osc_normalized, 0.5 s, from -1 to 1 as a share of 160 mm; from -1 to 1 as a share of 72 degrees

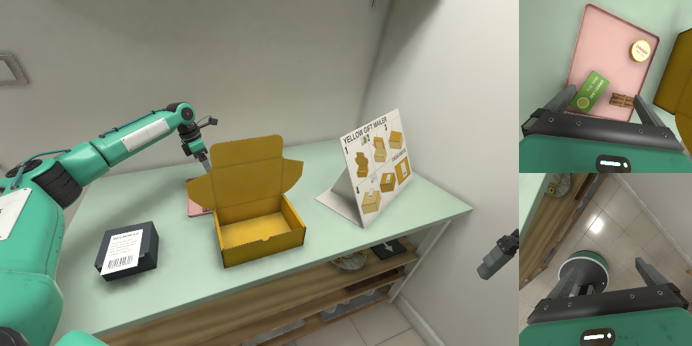R 487 -339 165, 0 0 -100, 0 -100 0, 110. L 683 439 107, 9 -27 -96, -70 -70 14, 110. Base. Head 21 34. Camera 138 31 534, 77 29 -57, 35 -94 0

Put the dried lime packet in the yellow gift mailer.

[0.000, 0.000, 0.000, 0.000, 0.000, 0.000, -1.00, 0.035, 0.171, -0.090, -0.083, -0.158, -0.312, -1.00, 0.000, 0.000, 0.000, 0.000, 0.000]
